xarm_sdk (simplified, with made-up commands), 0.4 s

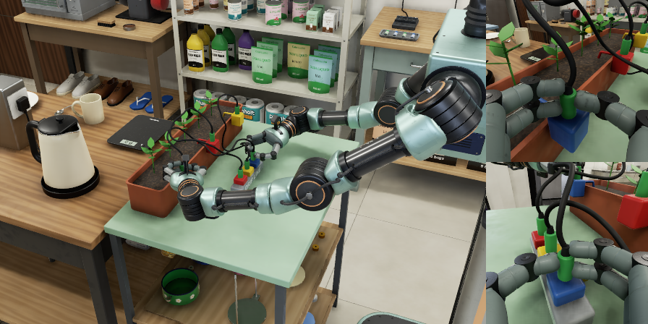R 618 -81 890, 38 91 -15, 92 -37 8, 7, tips 0 -14 129, 12 9 131, -12 10 131. L 741 137 952, 60 -78 -16, -80 -60 -9, 7, tips 0 14 129, 12 -9 131, -12 -10 131. Base. Camera 32 1254 1827, 35 -76 -55, -91 -41 -2
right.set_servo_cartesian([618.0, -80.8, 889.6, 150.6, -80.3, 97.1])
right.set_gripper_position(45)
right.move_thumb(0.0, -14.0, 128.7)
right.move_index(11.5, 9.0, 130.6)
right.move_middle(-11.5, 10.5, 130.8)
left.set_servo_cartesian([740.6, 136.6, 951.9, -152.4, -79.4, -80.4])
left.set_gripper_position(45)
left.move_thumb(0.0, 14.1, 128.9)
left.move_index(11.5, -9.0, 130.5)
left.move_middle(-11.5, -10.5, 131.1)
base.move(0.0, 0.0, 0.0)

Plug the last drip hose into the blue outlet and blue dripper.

right.set_servo_cartesian([617.8, -82.8, 869.9, 157.0, -79.7, 90.6])
right.set_gripper_position(0)
right.move_thumb(0.0, 7.4, 113.2)
right.move_index(11.5, -9.5, 118.0)
right.move_middle(-11.5, -9.5, 117.9)
left.set_servo_cartesian([739.9, 137.3, 931.8, -157.6, -78.7, -75.2])
left.set_gripper_position(0)
left.move_thumb(0.0, -7.9, 112.8)
left.move_index(11.5, 10.0, 118.2)
left.move_middle(-11.5, 10.1, 118.2)
base.move(0.1, -0.1, 0.0)
